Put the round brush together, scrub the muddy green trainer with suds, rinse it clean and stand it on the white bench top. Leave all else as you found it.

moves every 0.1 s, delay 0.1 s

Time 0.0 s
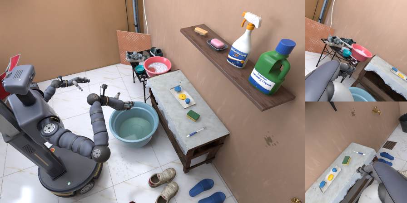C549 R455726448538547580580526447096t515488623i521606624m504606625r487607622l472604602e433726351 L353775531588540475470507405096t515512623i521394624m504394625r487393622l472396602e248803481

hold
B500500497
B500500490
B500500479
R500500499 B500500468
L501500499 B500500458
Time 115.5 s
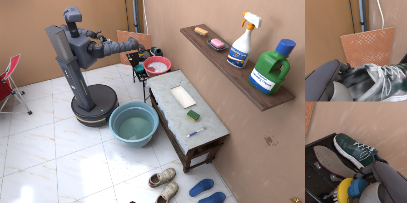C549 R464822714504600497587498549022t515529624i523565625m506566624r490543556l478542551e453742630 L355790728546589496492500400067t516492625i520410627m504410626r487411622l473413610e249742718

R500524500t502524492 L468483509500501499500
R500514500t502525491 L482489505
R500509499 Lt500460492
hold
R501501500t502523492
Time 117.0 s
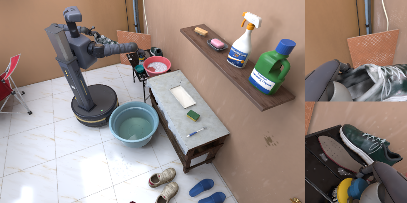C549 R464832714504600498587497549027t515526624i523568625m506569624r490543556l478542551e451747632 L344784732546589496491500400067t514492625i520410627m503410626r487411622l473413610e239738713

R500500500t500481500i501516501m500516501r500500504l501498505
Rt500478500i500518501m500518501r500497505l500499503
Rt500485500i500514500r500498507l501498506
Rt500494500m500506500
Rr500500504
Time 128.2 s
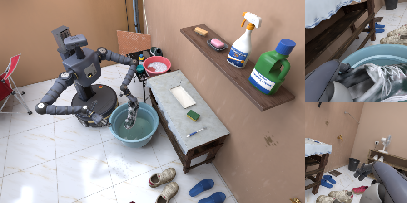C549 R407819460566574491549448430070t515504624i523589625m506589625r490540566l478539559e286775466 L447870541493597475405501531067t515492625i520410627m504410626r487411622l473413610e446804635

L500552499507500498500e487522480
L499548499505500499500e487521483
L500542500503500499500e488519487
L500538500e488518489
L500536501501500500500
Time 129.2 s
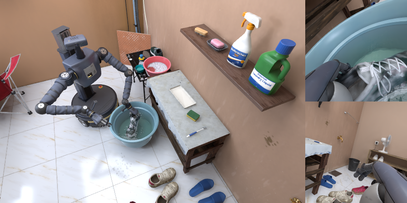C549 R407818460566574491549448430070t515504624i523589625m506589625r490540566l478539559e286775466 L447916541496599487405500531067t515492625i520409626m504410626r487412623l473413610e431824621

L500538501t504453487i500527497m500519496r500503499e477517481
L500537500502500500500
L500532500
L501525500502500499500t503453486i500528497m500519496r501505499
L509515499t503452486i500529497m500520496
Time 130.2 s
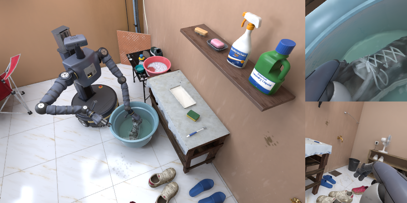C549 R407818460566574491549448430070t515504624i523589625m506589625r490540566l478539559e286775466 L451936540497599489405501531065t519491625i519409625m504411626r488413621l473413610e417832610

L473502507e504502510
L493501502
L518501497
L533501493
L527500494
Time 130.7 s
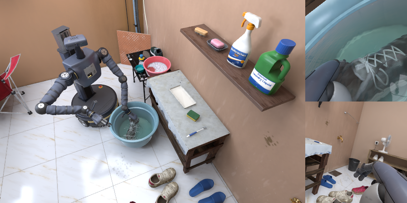C549 R407818460566574491549448430070t515504624i523589625m506589625r490540566l478539559e286775466 L447936541497599489405501531065t520491625i520410625m505412626r487414622l473413610e417832610

L508500498
L482501504
L466502508
L472502507t500451485m500521496r500506500
L492501502
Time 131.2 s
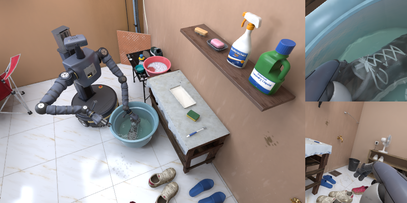C549 R407818460566574491549448430070t515504624i523589625m506589625r490540566l478539559e286775466 L443936542497599489405501531065t520491625i520410625m504412626r487414622l473413610e418833614

L518501497e499496488
L533501492e495494479
L528500495
L508500499
L481501504
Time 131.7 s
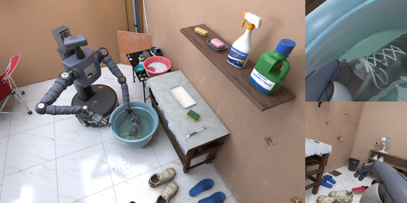C549 R407819460566574491549448430070t515504624i523589625m506589625r490540566l478539559e286775466 L452936540497599489405501531065t521491625i520410625m504412626r487415622l473413610e417832609

L466501508
L472502507
L493502502
L518502496
L532501493
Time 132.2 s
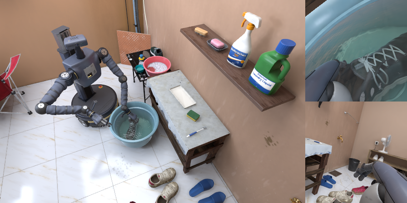C549 R407818460566574491549448430070t515504624i523589625m506589625r490540566l478539559e286775466 L443936542497599489405501531065t521491625i520410625m504412626r487415622l473413610e417833612

L527500495
L508500499
L482501504e504500505
L469501507e506501512
L482501504
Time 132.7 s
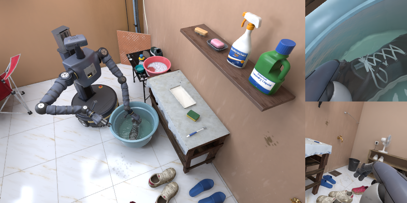C549 R407818460566574491549448430070t515504624i523589625m506589625r490540566l478539559e286775466 L447936541497599489405501531065t521491625i520410625m504412626r487415622l473413610e418832612

L506501500
L513501498
L505501499
hold
hold
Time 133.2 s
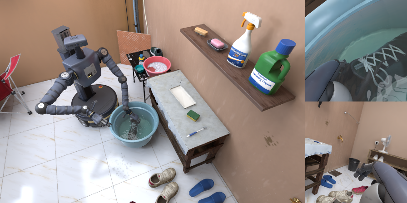C549 R407818460566574491549448430070t515504624i523589625m506589625r490540566l478539559e286775466 L447936541497599489405501531065t521491625i520410625m504412626r487415622l473413610e418832611

L510501498
L518501496
L515500497
L502501500
L481501504
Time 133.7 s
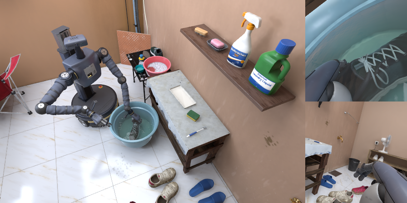C549 R407818460566574491549448430070t515504624i523589625m506589625r490540566l478539559e286775466 L452936540497599489405501531065t521491625i520410625m504412626r487415622l473413610e416832609

L467502508
L481502505
L506499500
L514489498e511491499
L505478499500500501500e521486509
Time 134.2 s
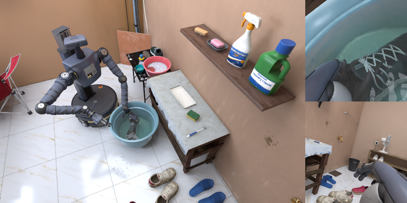C549 R407818460566574491549448430070t515504624i523589625m506589625r490540566l478539559e286775466 L446935541497599489405501531065t521491625i520410625m504412626r487415622l473413610e419832613

L501466500499500501500e528482518
L500458501498500501500e530480521
L501454501
L500453501499500501500
L500453500499500501500
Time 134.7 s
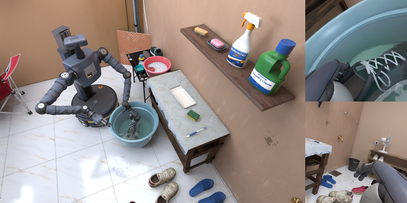C549 R407819460566574491549448430070t515504624i523589625m506589625r490540566l478539559e286775466 L447915541496599486405501531065t521491625i520410625m504412626r487415622l473413610e433822623

L500454500499500501500e520477513
L501453500498500500500e519476511
L501452500498500500500
L500453500498500501500i500530496r501506499
L500456500498500501500
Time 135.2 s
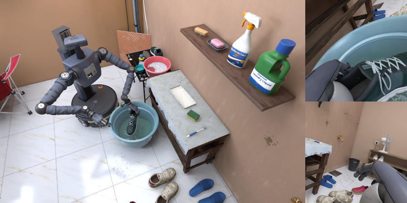C549 R407819460566574491549448430070t515504624i523589625m506589625r490540566l478539559e286775466 L447891541496598482405501530065t521491625i520411625m504413626r487415622l473413610e442811631

L500465500e510483507
L500473500498500501500e508485505
L501477500
L501478500498500500500
L500479500497501500500
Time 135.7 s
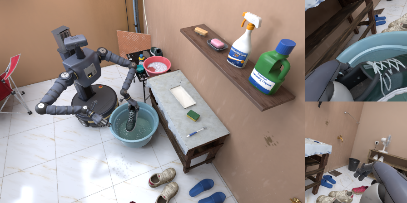C549 R407818460566574491549448430070t515504624i523589625m506589625r490540566l478539559e286775466 L447875541494598480405501530065t521492625i520411625m504413626r487416621l473413610e446804634

L500479500
L500478500498500501500
L500478500
L500478500498500500500e504489503
L500478500497500500500e504488503
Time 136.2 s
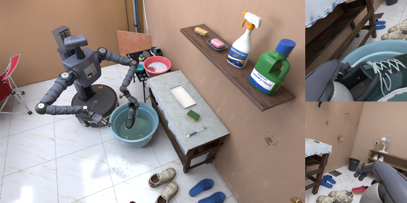C549 R407819460566574491549448430070t515504624i523589625m506589625r490540566l478539559e286775466 L447865541494597478405501531065t521492625i520411625m504413626r487416621l473413610e448799636

L500479501
L500479501498500501500
L500478500498500501500
L500479500498500500500
L500481500498500500500
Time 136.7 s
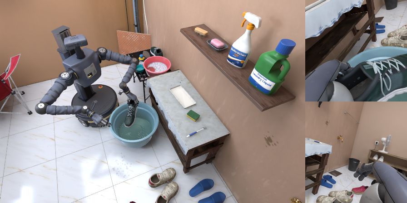C549 R407819460566574491549448430070t515504624i523589625m506589625r490540566l478539559e286775466 L447853541493596474405501530065t521492625i520411625m504413626r487416621l473413610e450795638

L500486500
L500491500
hold
hold
hold
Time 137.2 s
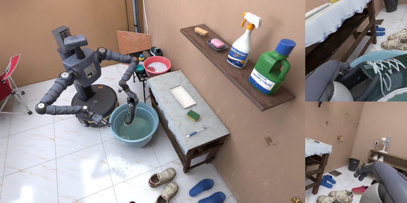C549 R407819460566574491549448430070t515504624i523589625m506589625r490540566l478539559e286775466 L447849541493596474405502531065t521492625i520411625m504413626r487416621l473413610e450793639

hold
hold
hold
hold
hold
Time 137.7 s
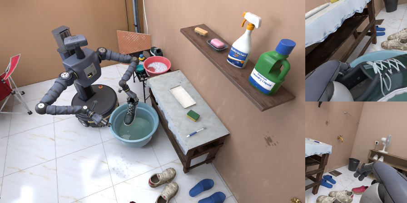C549 R407819460566574491549448430070t515504624i523589625m506589625r490540566l478539559e286775466 L447849541493596474405502530065t521492625i520411625m504413626r487416621l473413610e450793639

hold
hold
hold
hold
hold
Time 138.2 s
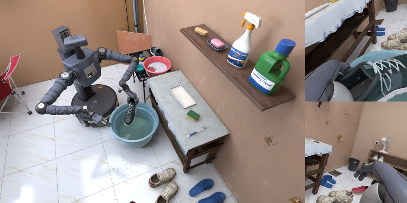C549 R407819460566574491549448430070t515504624i523589625m506589625r490540566l478539559e286775466 L447849541493596474405502530065t521492625i520411625m504413626r487416621l473413610e450793639

hold
hold
hold
hold
R500498501 L500497501e501495500
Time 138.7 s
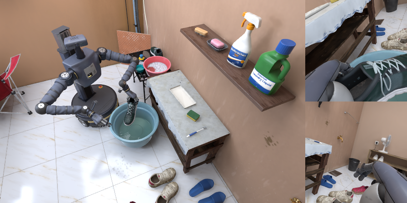C549 R407819460566574491549448430070t515504624i523589625m506589625r490540566l478539559e286775466 L447849541493596474405502530065t521492625i520411625m504413626r487416621l473413610e450793639

R500492501e500493500 L500491501e501489501
R500484500e500484500 L500483500e500482501
R499477500e500477500 L500475500e500477501
R499473500e499475500 L500472500e500475501
R500471500e499476500 L500471500e501475501
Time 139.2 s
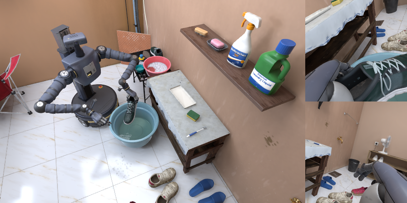C549 R407811460566574491549448430070t515504624i523589625m506589625r490540566l478539559e286767466 L447841541493596474405502531065t521492625i520411625m504413626r487416621l473413610e450784639

R500476500e499479500 L500475500e500478501
R500480500e500480500 L500479501e500480501
R500485500e501481500 L500484501e499483501
R500491501e502487500 L500491500e499489501
hold
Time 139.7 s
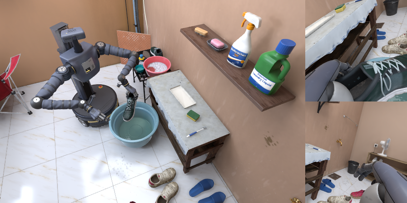C549 R407800460566574491549448430070t515504624i523589625m506589625r490540566l478539559e286757466 L447830541493596474405502530065t521492625i520411625m504413626r487416621l473413610e450774639

hold
hold
R500499500
hold
hold
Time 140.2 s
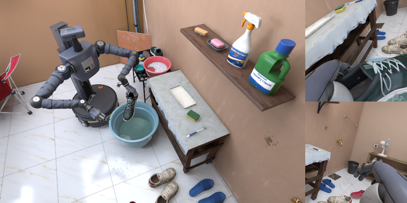C549 R407800460566574491549448430070t515504624i523589625m506589625r490540566l478539559e287757466 L447830541493596474405502530065t521492625i520411625m504413626r487416621l473413610e450774638

hold
hold
hold
hold
hold
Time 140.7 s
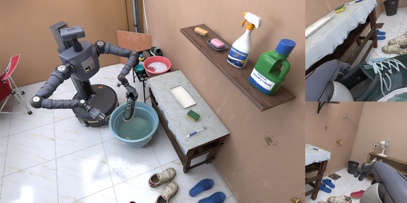C549 R407800460566574491549448430070t515504624i523589625m506589625r490540566l478539559e287757466 L447830541493596474405502530065t521492625i520411625m504413626r487416621l473413610e450774638

hold
hold
hold
hold
hold
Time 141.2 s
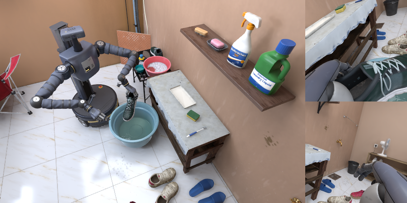C549 R407800460566574491549448430070t515504624i523589625m506589625r490540566l478539559e287757466 L447830541493596474405502530065t521492625i520411625m504413626r487416621l473413610e450774638

hold
hold
hold
hold
hold
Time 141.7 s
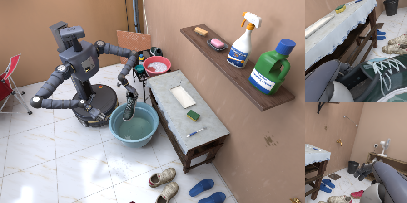C549 R407800460566574491549448430070t515504624i523589625m506589625r490540566l478539559e287757466 L447830541493596474405502530065t521492625i520411625m504413626r487416621l473413610e450774638

hold
hold
hold
hold
L506486500498498500500
